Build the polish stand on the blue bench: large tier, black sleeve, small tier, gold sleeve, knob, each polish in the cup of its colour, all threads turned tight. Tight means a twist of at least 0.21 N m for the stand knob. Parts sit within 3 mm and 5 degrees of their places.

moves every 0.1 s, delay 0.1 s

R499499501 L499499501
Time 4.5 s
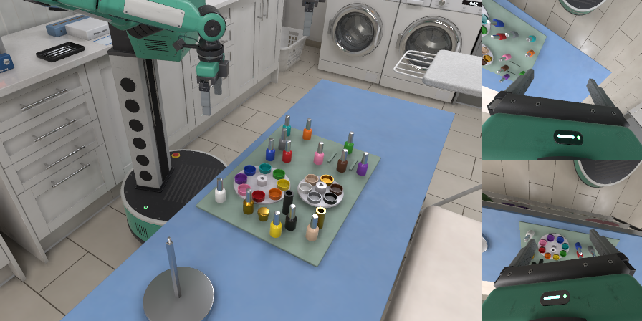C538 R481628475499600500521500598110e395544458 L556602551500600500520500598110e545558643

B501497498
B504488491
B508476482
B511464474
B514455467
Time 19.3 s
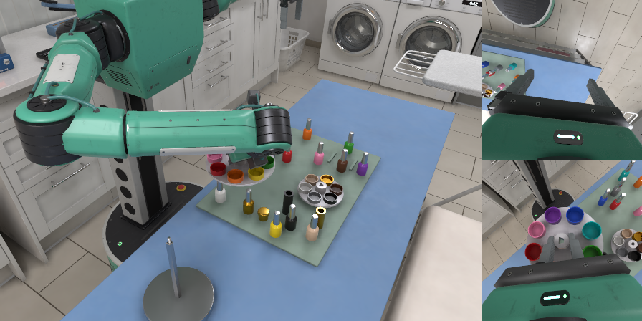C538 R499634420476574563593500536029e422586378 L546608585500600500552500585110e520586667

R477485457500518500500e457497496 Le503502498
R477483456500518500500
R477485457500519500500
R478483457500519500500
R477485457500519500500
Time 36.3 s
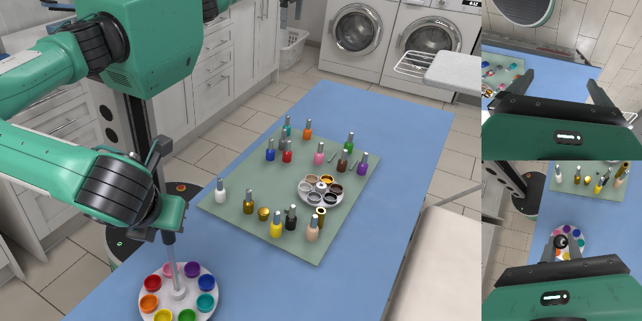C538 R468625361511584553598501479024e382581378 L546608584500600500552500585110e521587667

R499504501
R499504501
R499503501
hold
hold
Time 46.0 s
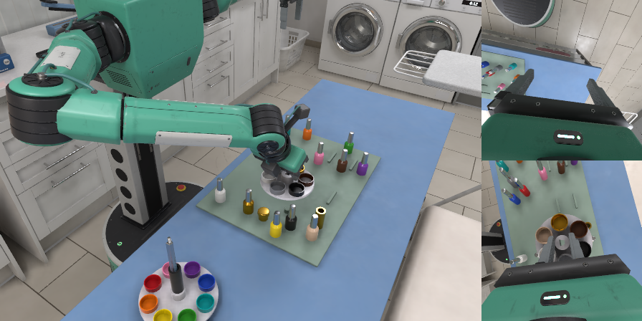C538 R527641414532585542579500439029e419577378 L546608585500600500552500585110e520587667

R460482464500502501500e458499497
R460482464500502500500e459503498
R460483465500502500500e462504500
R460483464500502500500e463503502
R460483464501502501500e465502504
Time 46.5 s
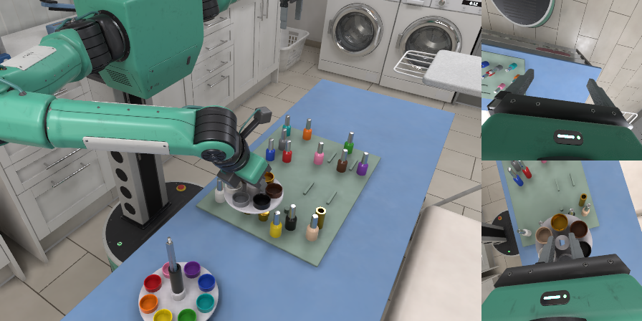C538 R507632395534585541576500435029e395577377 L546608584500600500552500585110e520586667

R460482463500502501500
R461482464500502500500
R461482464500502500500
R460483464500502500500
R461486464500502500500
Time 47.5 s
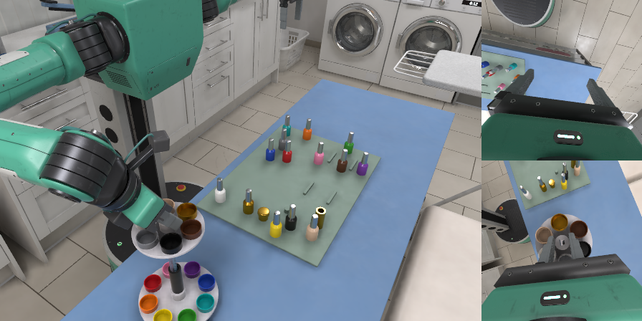C538 R470623360537584539571501430029e367583382 L546608584500600500552500585110e521587667

hold
hold
hold
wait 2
R501498502
hold
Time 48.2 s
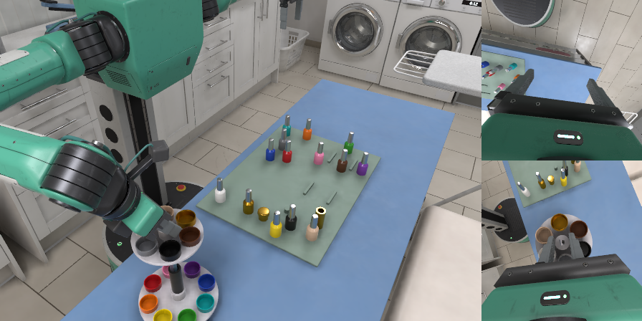C538 R469626360537585539571501430029e367583382 L546608584500600500552500585110e520587667

hold
hold
hold
R499499501
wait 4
R499501501500500499500
R498503502
R498504502
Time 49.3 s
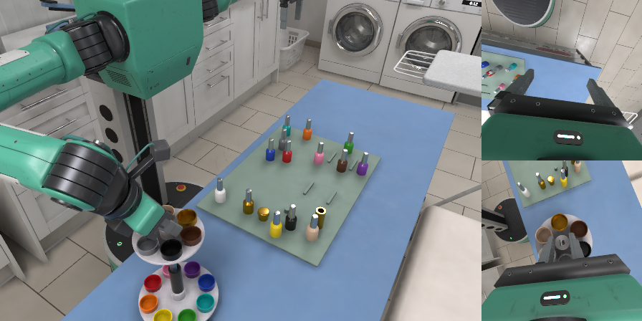C538 R470626360537585539571501430029e367583382 L546608584500600500552500585110e520587667

R499504501
R499505500
R499505500
R499505501
R499504501
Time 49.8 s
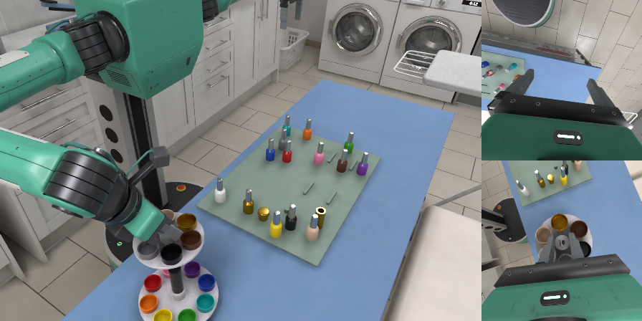C538 R469629360537584539571501430029e366583382 L546608584500600500552500585110e520587667

R499504501
R499505501
R499506501
R499505501
hold
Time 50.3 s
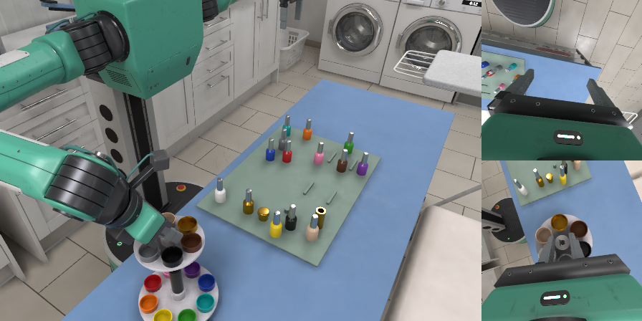C538 R470631360538584538571499430029e366584382 L546608585500600500552500585110e520587667

hold
R498500502
R498496502
R498494502
R498493502
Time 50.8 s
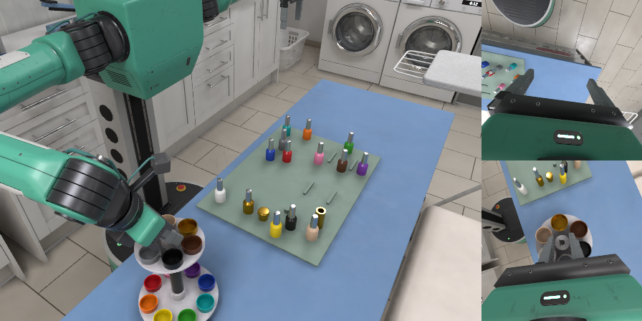C538 R470632360538584538571500430029e366584382 L546608584500600500552500585110e520587667

hold
R498496502
R499498501500499500500
hold
R500499501500499500500
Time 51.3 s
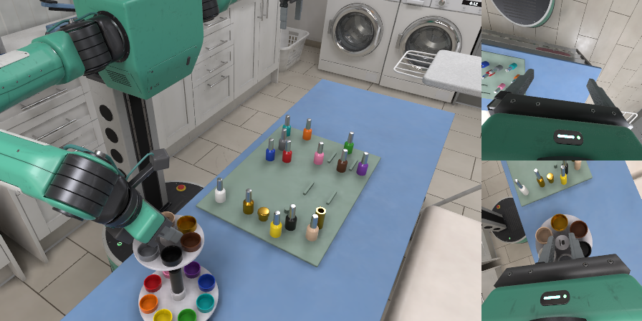C538 R469630360537584539572500430029e366584382 L546608584500600500552500585110e520587667

R500499501500499500500
hold
R499498501500499500500
hold
R499498501500499500500
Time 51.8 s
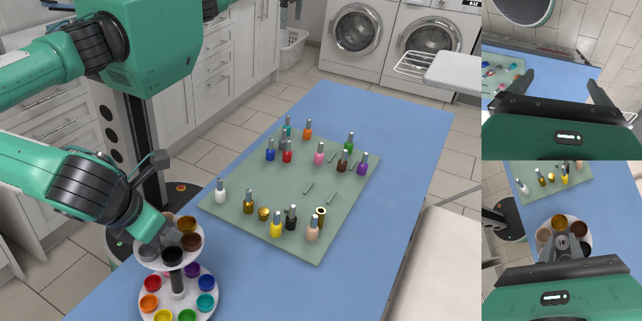C538 R469630360536584539573501431029e367584382 L546608584500600500552500585110e520587667

hold
R500499501500499500500
hold
R499499501500499500500
hold
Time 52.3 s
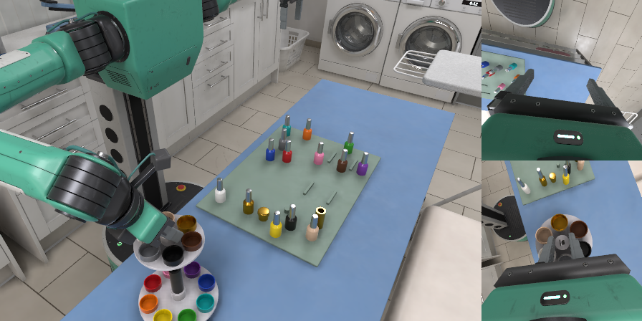C538 R469630360536584540574501433029e367583382 L546608584500600500552500585110e520587667

R499499501500499500500
hold
R500499501500499500500
hold
R499498500
R499498500500499500500
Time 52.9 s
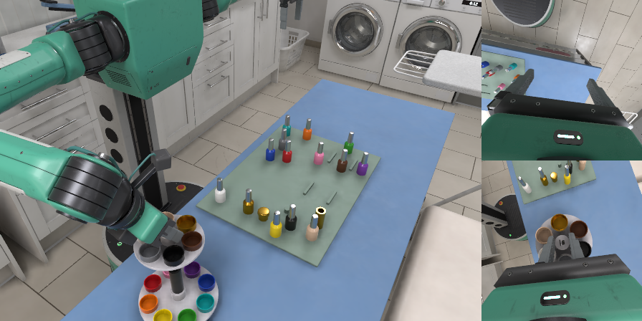C538 R470630360535584541575501434029e368583382 L546608584500600500552500585110e520587667

hold
hold
R499500501
R499502501
R499504501
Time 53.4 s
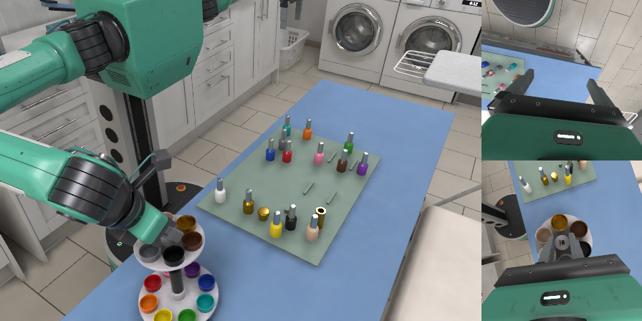C538 R470630360534584541576501435029e368583382 L546608584500600500552500585110e520587667

R499504501
R499503501500499500500
hold
hold
hold
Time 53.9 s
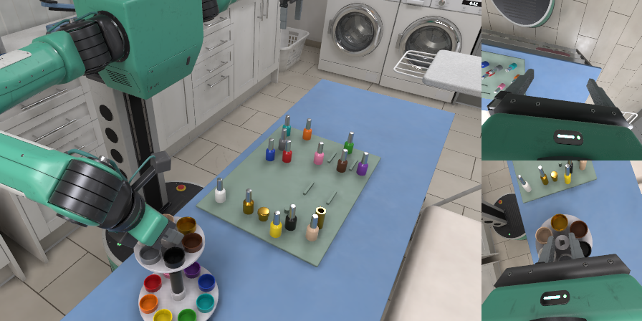C538 R470632360535584541576500435029e368583382 L546608584500600500552500585110e520587667

R499507502
R499517502
R499528502
R499534502
R499530502
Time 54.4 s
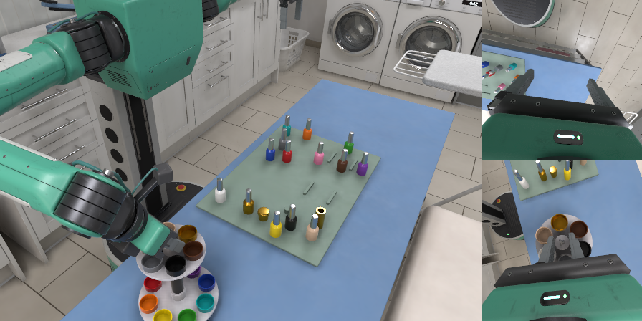C538 R470639360535584541576500435029e368585382 L546608584500600500552500585110e520587667

R499522502
R499514502e504499499
R499510502e503497500
R499505502
hold
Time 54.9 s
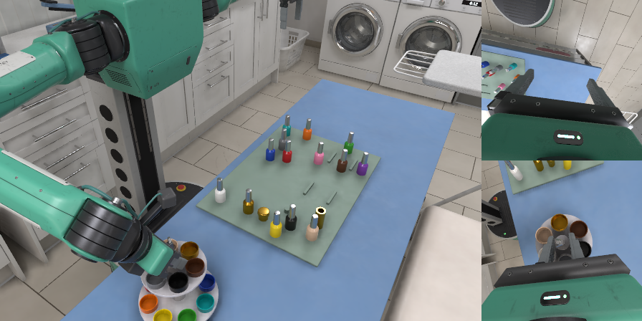C538 R469650360535584541576500435029e370585381 L546608584500600500552500585110e520586667

hold
hold
R499500502500500500510
R499500502500500500509
hold
R499500501
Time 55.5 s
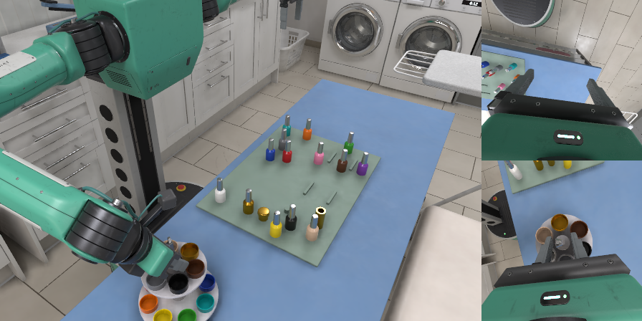C538 R469650360535584541576500435038e370585381 L546608584500600500552500585110e520587667

R498495499
R496487496
R490476489
R482467481
R484459482498499501500
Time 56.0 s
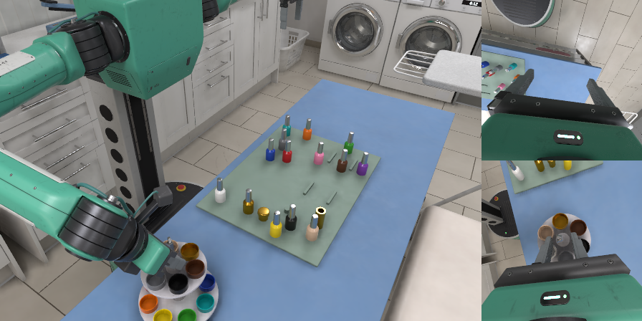C538 R468646358535584541576501435038e369585382 L546608584500600500552500585110e520587667

R497453494496496503500
R514453509494494505500
R528460521494493505500
R537474527493492505500e534481492
R542494530493492505500e537481493
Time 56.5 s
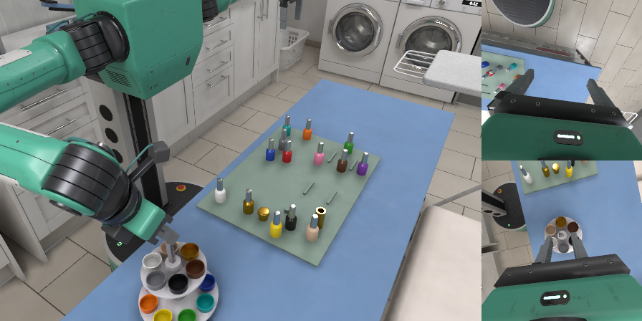C538 R470624357527589537580500441038e373581380 L546608584500600500552500585110e520587667

R544508531493493504500
R544517531493493504500
R542520530494494504500
R542521529494494503500
R542520529493494502500
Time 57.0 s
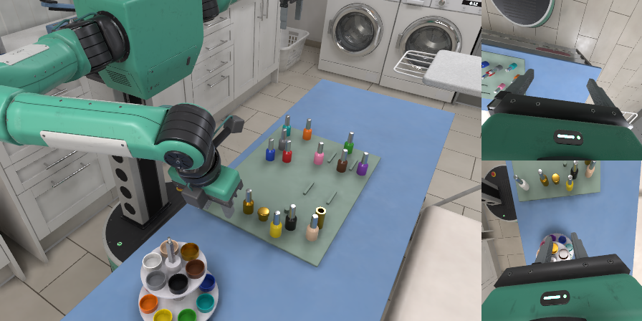C538 R493628373515595529588501452038e393574377 L546608584500600500552500585110e520587667

R543520530493493502500e551492503
R543521530493494503500
R543520529493494503500
R542521529493494502500
R543521529493493502500
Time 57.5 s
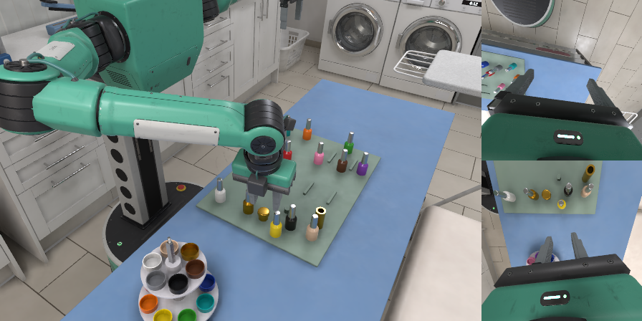C538 R516639387506598518593501462038e419571379 L546608585500600500552500585110e520587667

R543521529493494502500
R543520529493494501500e556502522
R542520528493494501500
R539518526493494501500
R533516522494495501500
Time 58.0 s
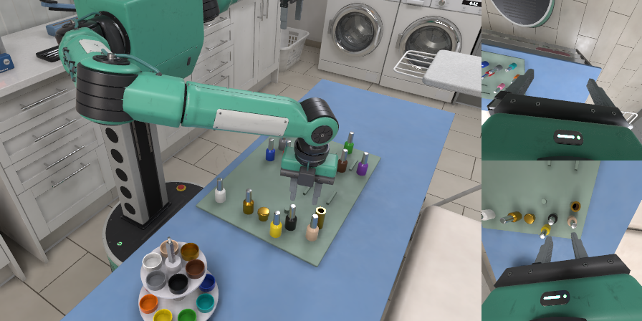C538 R539651403501600507596501473038e448573389 L546608585500600500552500585110e520587667

R524511516496496500500
R514506509
R504502503499499499500
hold
hold
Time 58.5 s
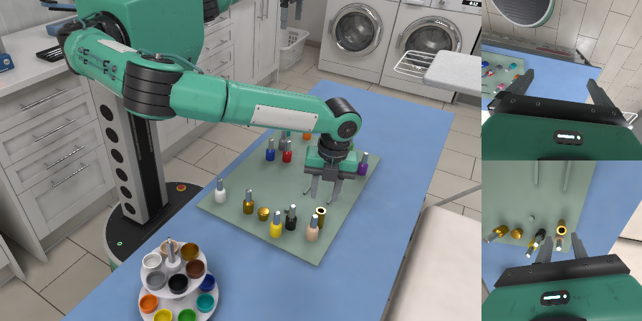C538 R550656410500600500598501479038e461576397 L546608585500600500552500585110e520587667

hold
R499499500
hold
R498499499
hold
hold
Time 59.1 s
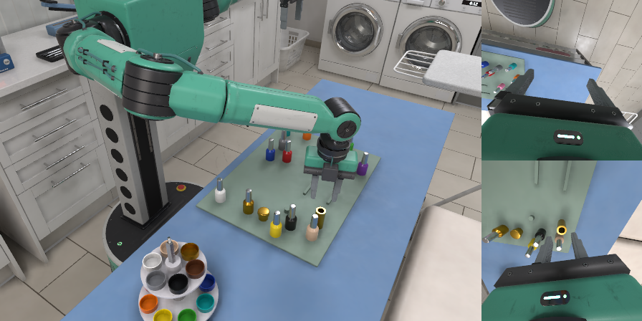C538 R550656410500600500598500479038e461576397 L546608585500600500552500585110e520587667

R499499499
hold
R499501500
R498510500
R498520500
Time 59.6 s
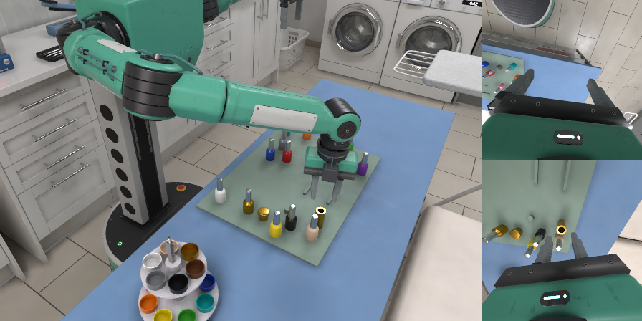C538 R550657410500600500598500479038e461576397 L546608585500600500552500585110e520587667

R499532500
R500537500
R499534500
R499523500
R498511500
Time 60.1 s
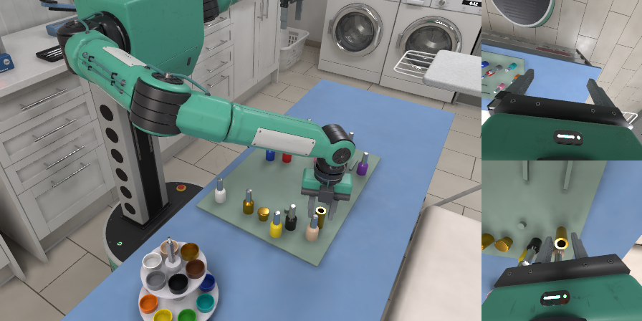C538 R550673410500600500598500479038e463585398 L546608585500600500552500585110e520587667

hold
hold
R499499499500500500462
hold
hold
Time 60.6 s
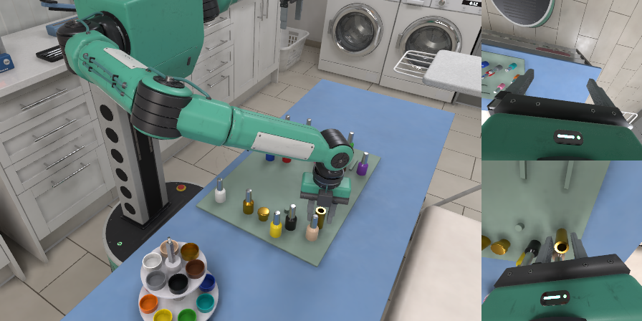C538 R550675410500600500598500480027e464586398 L546608585500600500552500585110e520587667

hold
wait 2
R499490500
R499479500
R499465500e499480500
R497456500500498500500
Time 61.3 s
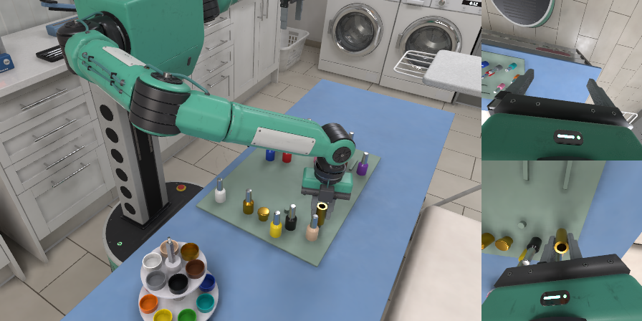C538 R550670410500600500598500479025e463584397 L546608585500600500552500585110e520587667

R494448498500497500500
R489447494500497500500
R480452488500496500500
R471459482500496500500
R462469476500496501500
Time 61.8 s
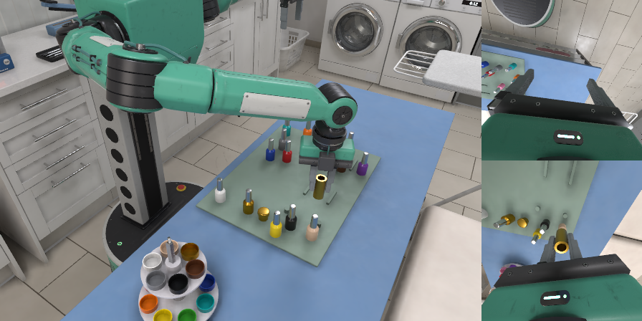C538 R545645406500600500599500485025e456571394 L546608585500600500552500585110e520587667

R457478474500496501500e460488482
R454484472500497500500e456490482
R454486472501497500500
R454486471501497501500
R454485471500497501500
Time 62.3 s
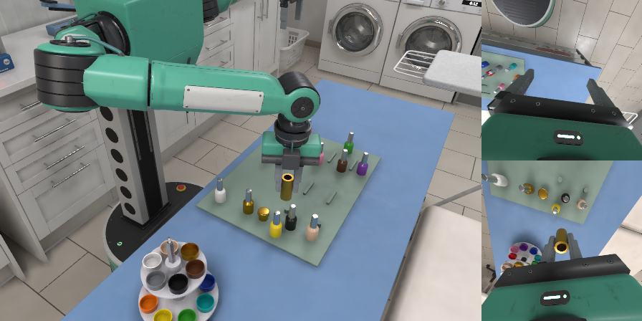C538 R523635393500600500600500491025e433565384 L546608585500600500552500585110e520587667

R454486472500497500500
R454486472500497500500
R453486471500497501500e456502494
R454485472500497501500e458501497
R455485472500497500500e459502499
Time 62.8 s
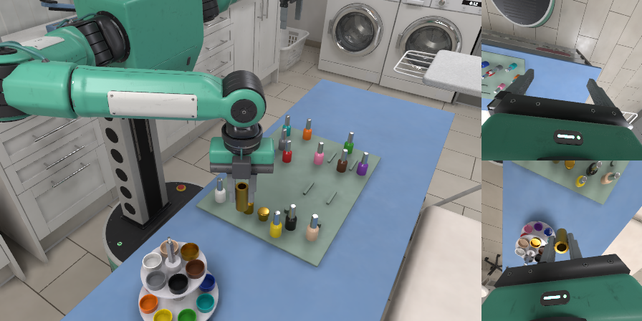C538 R499627378500600500600500497025e408566379 L546608584500600500552500585110e520587667

R455485472500497500500
R454485472500496500500
R455487473500496501500
R458492475500497501500
R465498479499498501500
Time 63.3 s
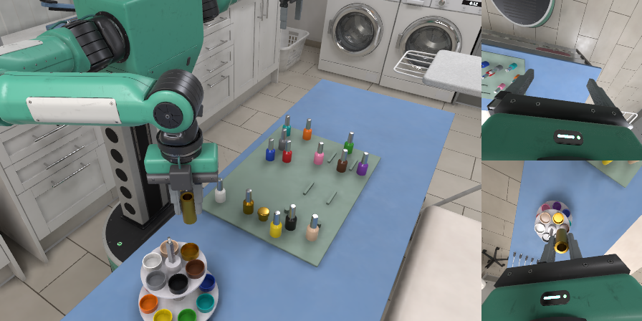C538 R475621363500600501600500503025e385569379 L546608584500600500552500585110e520587667

R478507487
R492512496500499500500
R499510500
hold
hold
